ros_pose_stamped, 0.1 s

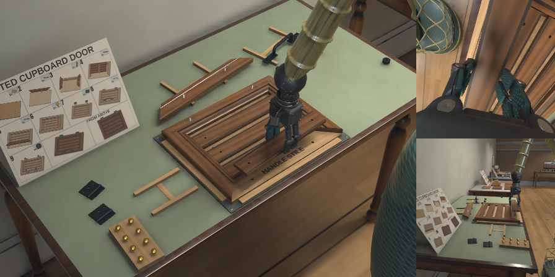R 567 -139 100, 1 0 -100, 98 -17 1, 56. Base. Camera -38 1002 1361, 43 -56 -70, -79 -62 1
pose: {position: {x: 0.5671, y: -0.1393, z: 0.1002}, orientation: {x: 0.766, y: 0.642, z: 0.004, w: 0.003}}
gripper: {position: 0.0561}
base: {forward: 0.0000, left: 0.0000, turn_left: 0.000}

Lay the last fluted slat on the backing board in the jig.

pose: {position: {x: 0.5436, y: -0.1401, z: 0.0800}, orientation: {x: 0.783, y: 0.622, z: 0.000, w: -0.001}}
gripper: {position: 0.0442}
base: {forward: -0.0001, left: 0.0000, turn_left: 0.000}
